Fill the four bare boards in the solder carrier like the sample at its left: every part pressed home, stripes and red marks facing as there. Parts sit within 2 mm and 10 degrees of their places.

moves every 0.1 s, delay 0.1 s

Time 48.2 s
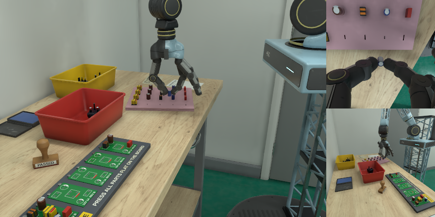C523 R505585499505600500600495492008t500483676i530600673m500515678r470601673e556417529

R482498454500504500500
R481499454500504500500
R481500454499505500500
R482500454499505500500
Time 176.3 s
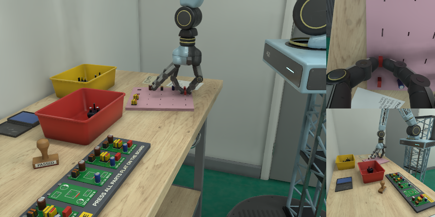C523 R523597538498600500400498503005t500484675i530622659m500513678r470622659e554416523

R499473496i500492506r500492506
R497467491t500504499i500492506r500492506
R493471481500501499500i500492505r500492505
R489478472500502499500i500492505r500493505
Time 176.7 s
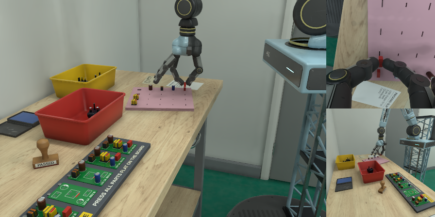C523 R522586536498600500400498503004t500485676i530612667m500513678r470612667e563409517

R484485463500502500500i500493504r500494504
R482488456500502500500i500493504r500495503
R480492451500503500500r500498501
R479496449500503500500
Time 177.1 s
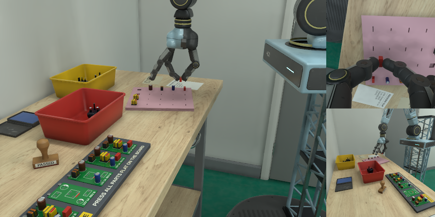C523 R516578521498600501400498507004t500485676i530603672m500513678r470605672e567405505

R479498448499503500500r500499500
R480499449499503500500
R479500449499503500500r500498501
R479500449500503500500r500497501
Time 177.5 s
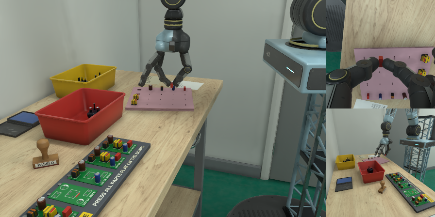C523 R507577498498600501401498512004t500485676i530600674m500513678r470603673e563406492

R479500449500503500500
R479500448499503500500
R479500448499503500500
R479500449499503501500
